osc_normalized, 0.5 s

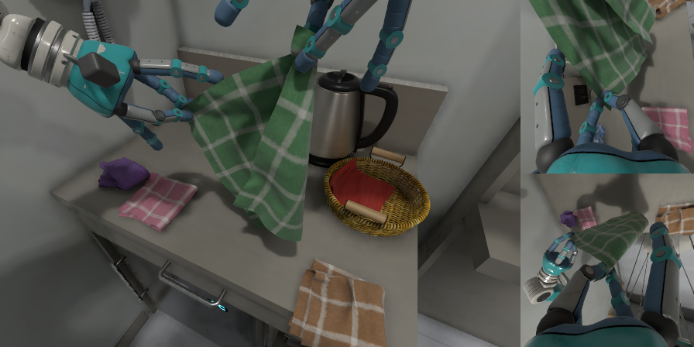R 396 28 469, 4 46 -89, -93 -30 -19, 0, tips 0 -4 124, 76 0 122, 0 4 127, -75 0 122. L 437 188 367, 43 -65 -62, -90 -32 -30, 0, tips 0 -1 123, 76 0 122, 0 -10 126, -83 0 119. Base. Head 13 41. Camera 158 18 532, 73 16 -66, 22 -98 0

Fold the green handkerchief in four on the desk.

[-0.059, 0.003, -0.099, 0.270, 0.018, -0.292, 1.00, 0.000, 0.000, 0.000, 0.000, 0.000, 0.000, 0.000, 0.000, 0.000, 0.000, 0.000, 0.000, -0.048, 0.103, 0.068, 0.344, 0.074, -0.169, 1.00, 0.000, 0.000, 0.000, 0.000, 0.000, 0.000, 0.000, 0.000, 0.000, 0.000, 0.000, 0.000, 0.000, 0.000, 0.000, 0.000, 0.000]
